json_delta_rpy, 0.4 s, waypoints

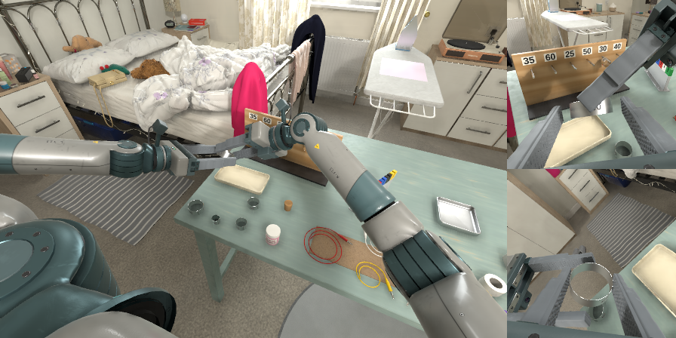R 519 452 198, -18 83 -53, 65 -30 -69, 59. L 502 459 193, 88 -31 -37, -27 -95 15, 84. Camera 108 67 641, 60 43 -67, 59 -81 1

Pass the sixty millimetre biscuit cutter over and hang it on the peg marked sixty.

{"right": {"position": {"x": -0.2, "y": -0.2, "z": 0.2}, "grip": 0.40}, "left": {"position": {"x": 10.5, "y": -3.6, "z": -4.0}, "rotation": {"roll": 0.1, "pitch": 0.0, "yaw": 0.1}}}
